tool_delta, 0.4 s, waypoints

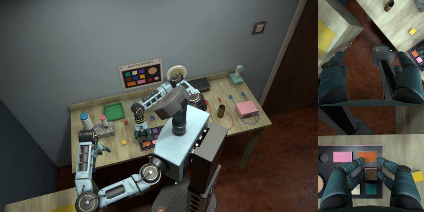R -177 1396 863, 9 92 -38, -97 0 -23, 26, tips 19 -21 131, 19 21 131, -19 21 131, -19 -21 131. L -386 1192 620, 0 100 0, 52 0 85, 112, tips 19 66 131, 19 -66 131, -19 -66 131, -19 66 131. Base. Camera 1440, -4 78 63, 100 5 0

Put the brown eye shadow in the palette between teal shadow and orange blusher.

R497500508500500500499t500501500i500500500m500493498r500507498 L500500500500500500500 B500500500
